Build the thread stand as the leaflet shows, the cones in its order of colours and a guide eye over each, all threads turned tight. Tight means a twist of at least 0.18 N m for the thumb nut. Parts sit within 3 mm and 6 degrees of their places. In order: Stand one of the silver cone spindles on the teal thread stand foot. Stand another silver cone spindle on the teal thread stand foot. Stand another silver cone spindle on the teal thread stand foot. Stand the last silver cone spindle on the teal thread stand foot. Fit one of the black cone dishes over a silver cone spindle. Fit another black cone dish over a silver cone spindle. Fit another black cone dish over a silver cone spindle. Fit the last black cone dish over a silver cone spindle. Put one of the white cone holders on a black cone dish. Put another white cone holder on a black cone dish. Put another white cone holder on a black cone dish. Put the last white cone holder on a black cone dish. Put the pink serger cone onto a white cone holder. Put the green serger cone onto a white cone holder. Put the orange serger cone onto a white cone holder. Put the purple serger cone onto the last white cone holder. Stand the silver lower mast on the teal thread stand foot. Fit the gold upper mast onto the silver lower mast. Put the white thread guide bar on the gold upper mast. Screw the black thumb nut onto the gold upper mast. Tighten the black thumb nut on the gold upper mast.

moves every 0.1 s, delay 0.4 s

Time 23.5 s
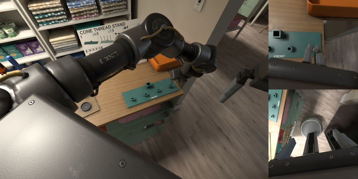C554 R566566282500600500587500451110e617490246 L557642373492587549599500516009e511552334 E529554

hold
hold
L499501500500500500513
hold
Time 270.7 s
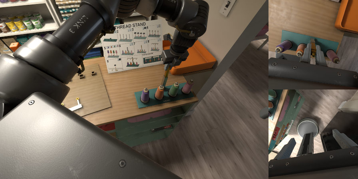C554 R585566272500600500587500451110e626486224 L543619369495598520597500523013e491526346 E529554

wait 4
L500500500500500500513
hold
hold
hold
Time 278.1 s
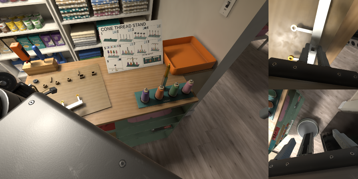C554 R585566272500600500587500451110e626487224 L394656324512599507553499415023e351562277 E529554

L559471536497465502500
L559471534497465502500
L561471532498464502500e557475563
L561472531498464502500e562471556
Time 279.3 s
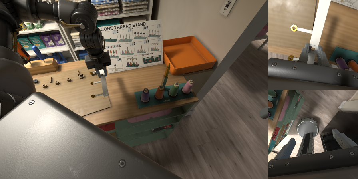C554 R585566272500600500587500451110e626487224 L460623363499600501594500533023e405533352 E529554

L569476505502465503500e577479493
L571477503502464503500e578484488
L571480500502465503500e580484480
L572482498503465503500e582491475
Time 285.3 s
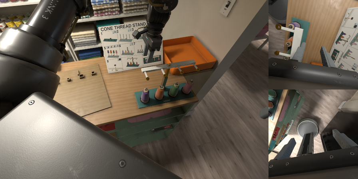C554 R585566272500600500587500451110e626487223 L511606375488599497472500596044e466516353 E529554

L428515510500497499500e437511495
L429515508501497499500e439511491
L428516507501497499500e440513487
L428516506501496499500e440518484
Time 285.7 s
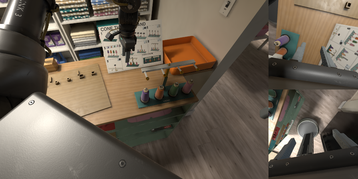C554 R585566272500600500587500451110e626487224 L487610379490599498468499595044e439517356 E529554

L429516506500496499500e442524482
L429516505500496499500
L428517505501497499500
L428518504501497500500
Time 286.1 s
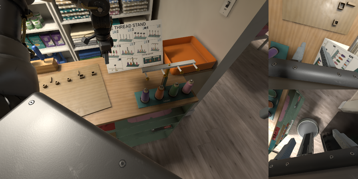C554 R585566272500600500587500451110e626487224 L455617383492600498463499593044e415522353 E529554

L429517502501497499500
L428517501501496499500e462527474
L428518500501496499500e467528475
L427519499501496500500e474525478
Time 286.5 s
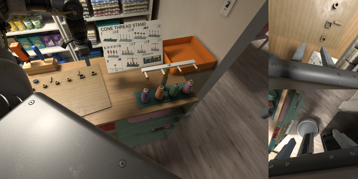C554 R585566272500600500587500451110e626487224 L428623385495600498459500591044e394531345 E529554

L428518499501497499500e479520480
L429518498501497499500e486518485
L429519498501497499500
L429519497501496500500
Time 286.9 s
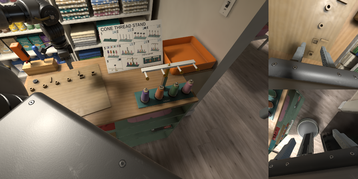C554 R585566272500600500587500451110e626487224 L404629386496600498455500589044e379541336 E529554

L430520496501496500500
L431521495500496500500e513518514
L436521496501497499500e521528522
L445521497501497499500e529539524
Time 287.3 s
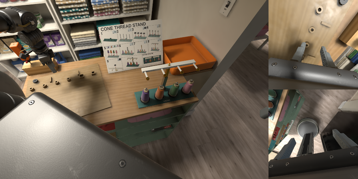C554 R585566272500600500587500451110e626487224 L373637385498600499451500587044e372548329 E529554

L458518498e526543518
L474515500e516535508
L486511500e507523501
hold
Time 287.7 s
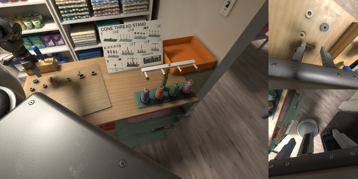C554 R585566272500600500587500451110e626487224 L346645383500600499446501584044e376554333 E529554

hold
L502501501
hold
hold
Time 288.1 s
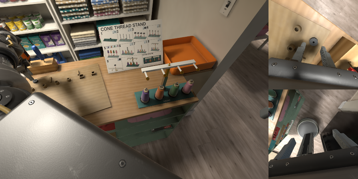C554 R585566272500600500587500451110e626487223 L333651382500600499445501584044e383568337 E529554

L500508500
L500516500
L500522499
L500521500
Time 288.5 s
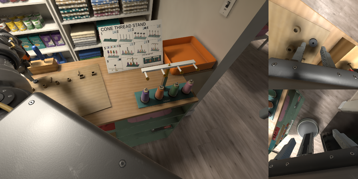C554 R585566272500600500587500451110e626487224 L333652382500600499445501583044e383568337 E529554

L500517500
L500511500
L501506500
hold
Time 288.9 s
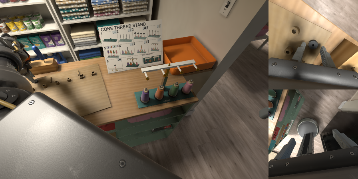C554 R585566272500600500587500451110e626487224 L333657382500600499445501584044e384572337 E529554

hold
L500500500500500500460
L499500500500500500460
L499500500500500500460
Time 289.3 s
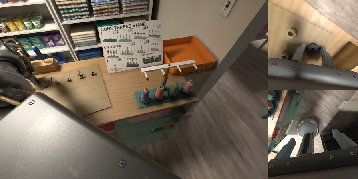C554 R585566272500600500587500451110e626487224 L333662382500600499445501584044e384576335 E529554

L500499500500500500471
hold
hold
hold
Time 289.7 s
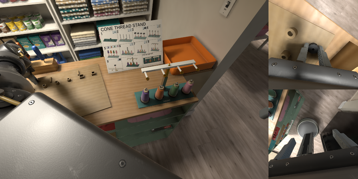C554 R585566272500600500587500451110e626487224 L333662382500600499445501583028e384576335 E529554

L505489501501500500500
L513479502501499500500
L532473503500498500500
L552472503498497500500
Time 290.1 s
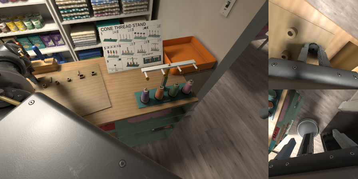C554 R585566272500600500587500451110e626487224 L333662382500600499445501583027e384576335 E529554

L567472503498498500500
L573473504499498500500
L573476504500498499500
L574478505500497499500
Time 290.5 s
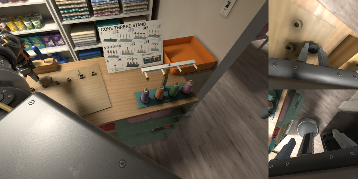C554 R585566272500600500587500451110e626487224 L340655383500600501443499582027e382567337 E529554

L575479504499496499500
L577480503499496500500e509492511
L576480502499496499500e514492516
L574479501500497499500e517492518
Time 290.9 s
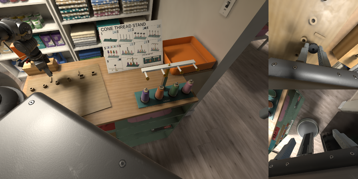C554 R585566272500600500587500451110e626487224 L367645385500600500441500581027e373554329 E529554

L575479499499497499500e522488522
L576480498499497500500e528481526
L575480498499496500500e535473528
L575479497500496500500e539474528
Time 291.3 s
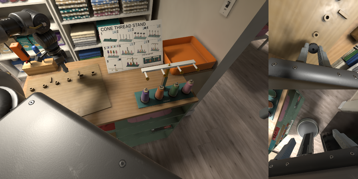C554 R585566272500600500587500451110e626487224 L392638386500600500437500578027e375551332 E529554

L574479495500496500500e542472526
L573480494500497499500e546477525
L573480494499497499500e549478523
L574479493499496499500e554476521
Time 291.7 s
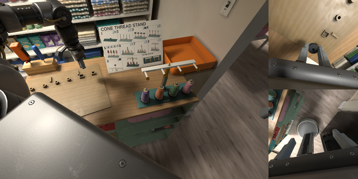C554 R585566272500600500587500451110e626486224 L425629386500600500433500574027e385544341 E529554

L573480492500496500500e556477518
L573480491500497500500e558481515
L574481490500497499500e559483511
L574481489500497499500e564480507
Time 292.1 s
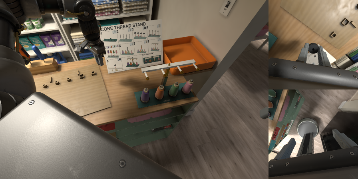C554 R585566272500600500587500451110e626486224 L453622384500600500430500571027e402535351 E529554

L574481488500496499500e565481503
L573481488500496500500e565485499
L574482486500497500500e566491496
L573483485500497500500e566492491
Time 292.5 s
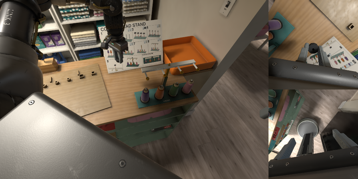C554 R585566272500600500587500451110e626486224 L481614380500600499426501568027e425527357 E529554

L572484484500497499500e566490486
L569486484500497499500e566488480
L562489485500497499500e562491478
L553494487500497500500
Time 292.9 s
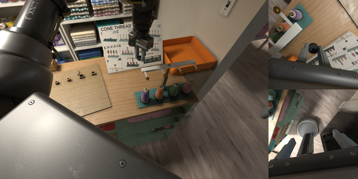C554 R585566272500600500587500451110e626487224 L509607376500600499423500564027e450521357 E529554

L537500491
L522505495
L508506499
L502503500
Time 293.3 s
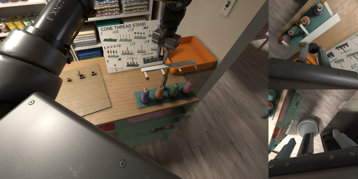C554 R585566272500600500587500451110e625487224 L534602370500600499421501561027e475517350 E529554

hold
hold
hold
L500501500
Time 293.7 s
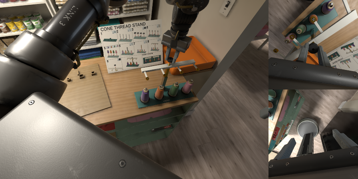C554 R585566272500600500587500451110e625487224 L543604368500600499420501560027e486519346 E529554

L500503500
L499505500
L499506500
L500507500
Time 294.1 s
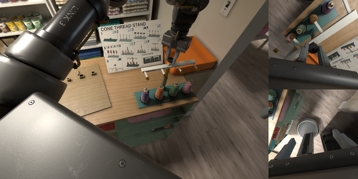C554 R585566272500600500587500451110e626487224 L543604368500600499420501560027e486519346 E529554

L500507499
L500507499
L500506500
hold
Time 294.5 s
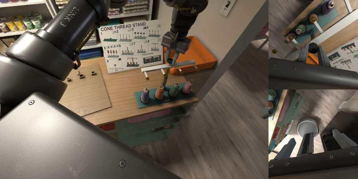C554 R585566272500600500587500451110e626487224 L543605368500600499420501560027e486520347 E529554

hold
L500500500
hold
hold
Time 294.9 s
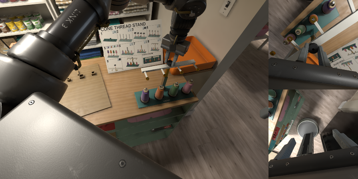C554 R585566272500600500587500451110e626487224 L543608368500600499420501560027e486522347 E529554

L500500500500523500500
L500500500500546499500
L500500500500561499500e503485493
L499500499500562500500e503488494
L499500499500563500500
L500500500500562500500e502498498
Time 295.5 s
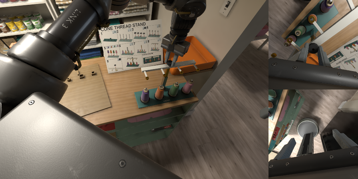C554 R585566272500600500587500451110e626487224 L543608368500600499432501573027e487522347 E529554

L500500500500562500500e501502500
L499500500500563500500e500503501
L499500500500563500500e501499499
L499500500500563500500e502499499
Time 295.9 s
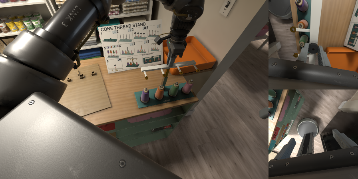C554 R585566272500600500587500451110e626487224 L543608368500600499497501600027e487517345 E529554

L500501500500562500500e502500499
L500501500500563500500e501499499
L500501500500563500500e501499499
L499501500500563500500e500500500
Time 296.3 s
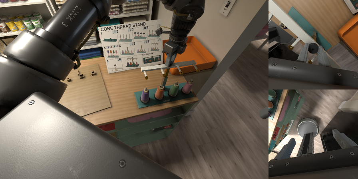C554 R585566272500600500587500451110e626487224 L543608368499600499579501562027e488517345 E529554

L500501501500562500500e499501501
L500501501500563500500e499501501
L500501501500563500500e499500500
L500501500500563500500e498501501
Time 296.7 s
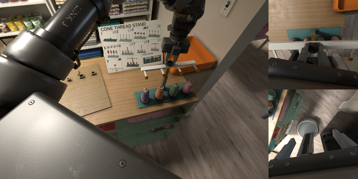C554 R585566272500600500587500451110e626487224 L543608368499600500600501493027e488517345 E529554

L500501500500562500500
L500501500500563500500e499498500
L500501500500563500500e498500501
L500501500500563500500e497504503
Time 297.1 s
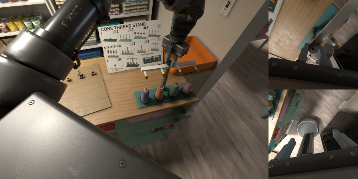C554 R585566272500600500587500451110e626486224 L543608368500600501554501416027e488517345 E529554

L500501501500563500500e498501501
L500501501500563500500e498501501
L500501500500563500500
L500501500500559500510
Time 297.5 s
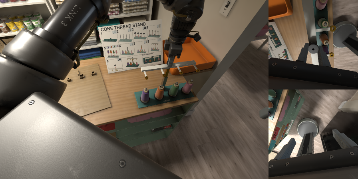C554 R585566272500600500587500451110e626487224 L543609368500600501474501404027e487517345 E529554

L500501500500540500500
L500500500500519500500
hold
hold
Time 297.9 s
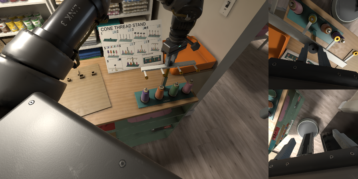C554 R585566272500600500587500451110e626487224 L543609368501600500411501454027e487516345 E529554

hold
L500500500500476500500
L500500500500453500500
L500500501500439500500
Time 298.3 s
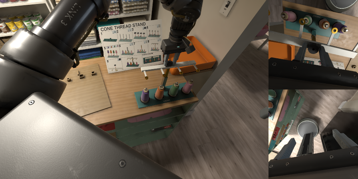C554 R585566272500600500587500451110e626487224 L543609368501600500402501479037e488514343 E529554

L500500500500437500500
L500500500500438500500
L499500500500437500500
L499500500500437500500
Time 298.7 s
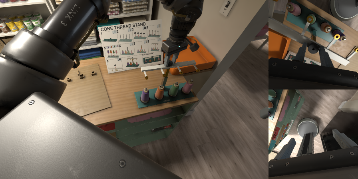C554 R585566272500600500587500451110e626487224 L543609368501600500417501444037e487516345 E529554

L500500500501438500500e501507502
L500501500500437500500e503498498
L500500500500437500500
L500500499500437500500e502500499
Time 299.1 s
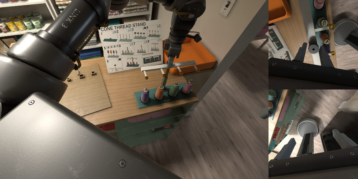C554 R585566272500600500587500451110e626487224 L543609368500600500486501401037e486521347 E529554

L499500499500437500500e502499499
L500500500500438500500
L500500500500438500500e503500499
L500500500500437500500e502499499
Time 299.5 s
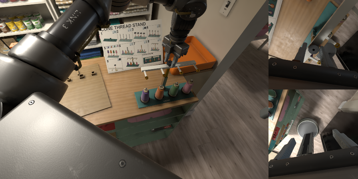C554 R585566272500600500587500451110e626487224 L543609368500600501564501423037e486523348 E529554

L499499499500437500500e501499500
L499500499500437500500e500502501
L499500500500437500500e500500500
L500500500500437500500e501500500
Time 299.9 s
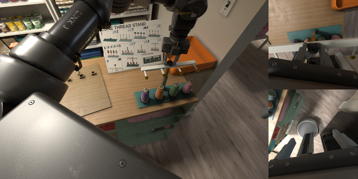C554 R585566272500600500587500451110e626487224 L543609368499600500600501496037e487523347 E529554

L500499500500437500500e500500500
L500500500500438500500e499499500
L500500500500438500500e499501501
L500500499500437500500e498500501
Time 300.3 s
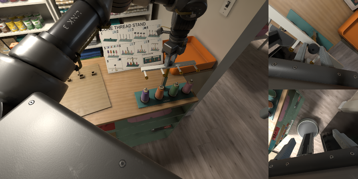C554 R585566272500600500587500451110e626487224 L543609368499600500578501563037e487523347 E529554

L500500499500437500500e498500501
L500500500500437500500e498501501
L500499500500441500500e498500501
L500500500500460500500
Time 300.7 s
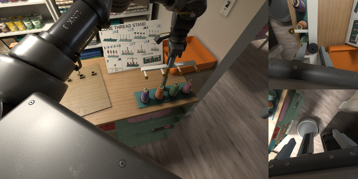C554 R585566272500600500587500451110e626487224 L543609368500600499495501600037e487523348 E529554

L500500500500482500500
hold
L500500500500500500463
hold
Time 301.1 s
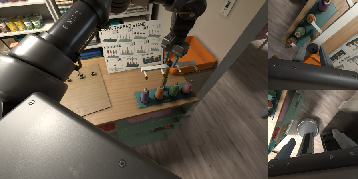C554 R585566272500600500587500451110e626487224 L543609368500600499425501566037e486523348 E529554

hold
hold
hold
hold
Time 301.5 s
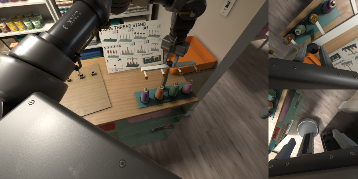C554 R585566272500600500587500451110e626487224 L543609368500600499420501560029e486524348 E529554

L500500500500523499500
L500500500500546500500e503488494
L500500500500561500500
L500500500500562500500
L499500500500563500500
L499500500500562500500e502493496
